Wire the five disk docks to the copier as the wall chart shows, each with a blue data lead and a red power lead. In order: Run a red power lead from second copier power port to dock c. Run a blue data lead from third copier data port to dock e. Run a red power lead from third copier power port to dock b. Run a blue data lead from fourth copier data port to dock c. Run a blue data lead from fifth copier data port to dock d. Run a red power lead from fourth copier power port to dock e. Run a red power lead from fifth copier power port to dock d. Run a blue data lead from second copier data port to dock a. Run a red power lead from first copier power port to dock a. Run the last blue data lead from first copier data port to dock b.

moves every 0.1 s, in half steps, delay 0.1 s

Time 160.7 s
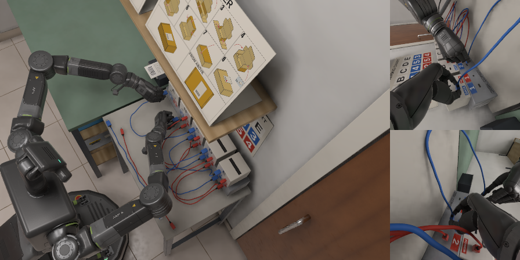C565 R509873434572556541450500587005t515533624i516562625m507545564r490542557l478542552e495810323 L495852457572556541450500587005t515466624i516437625m506455564r490457557l478458552e373812460

Ri501494499 L498498496m500500501l501501501
Li500505498r500500501
hold
hold
R505498496501498503500 L503498499498500503500
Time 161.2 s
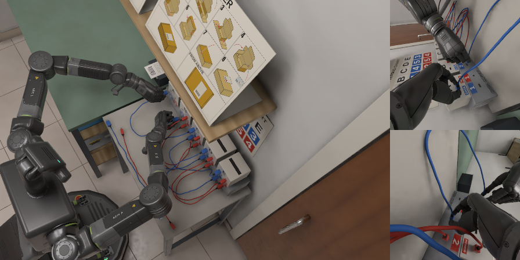C565 R509873434572556541450500587005t515533624i516562626m507545565r490542558l478542553e495810323 L495853457572556541450500587005t515466624i515437625m506456565r490457558l479459553e373812460

R509498497501496506500 L508498503494502506500
R511500498501496506500 L509498504494502506500
R510500499501496503500 L509498504495502504500
R509500501t500505499i501492498 L508498503
R508498503 L508498503
